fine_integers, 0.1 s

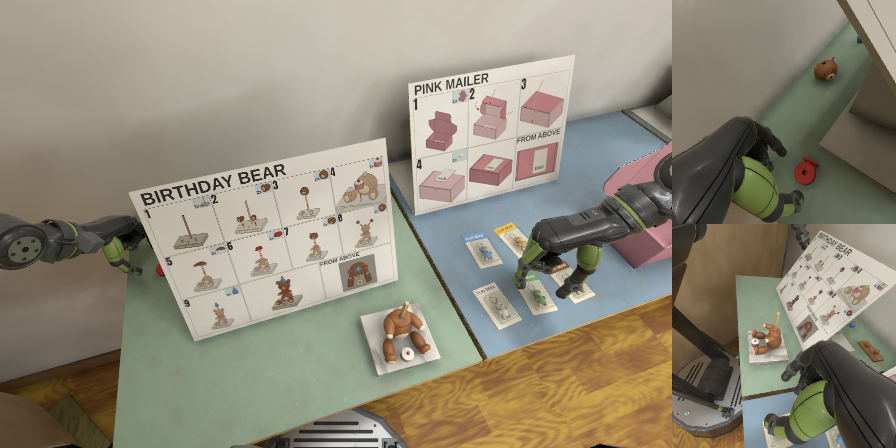R 320 -324 164, -41 10 -91, 26 97 0, 28, tips 15 17 125, 15 77 125, 7 43 74, -10 41 66, -21 39 59. L 431 385 68, -6 -18 -98, -99 15 3, 29, tips 15 -16 124, 15 -77 125, 6 -44 74, -10 -40 66, -21 -39 60. Base. Head 0 53. Camera 96 0 628, 60 0 -80, 0 -100 0
31995,-32351,16396,-3521,-26845,-714,2774,1462,1727,12471,1485,7663,12535,661,4340,7436,-978,4059,6619,-2146,3930,5937,43112,38524,6808,19487,-22560,1451,2920,1494,-1632,12421,1533,-7749,12505,645,-4356,7421,-1012,-4012,6589,-2110,-3909,5979,0,0,0,0,9291

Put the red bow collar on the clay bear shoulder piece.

31946,-32367,16403,-3517,-26842,-731,2805,1470,1708,12471,1460,7719,12529,662,4341,7447,-979,4060,6632,-2127,3931,5941,43931,38338,5801,19624,-22624,1662,2897,1506,-1666,12421,1535,-7761,12507,647,-4372,7362,-1018,-4003,6578,-2076,-3914,5993,2,-4,0,5,9291
